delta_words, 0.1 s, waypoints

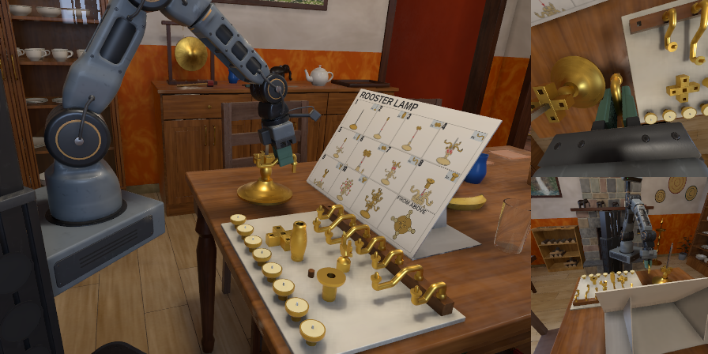R 61 293 937, 26 96 8, 32 -1 -95, 12. Base. Camera 1211, 1 35 94, 100 -4 0

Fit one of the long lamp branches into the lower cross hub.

R left 60 up 22 away 50 tipaway 1 ccw 2 close 12 B500500500
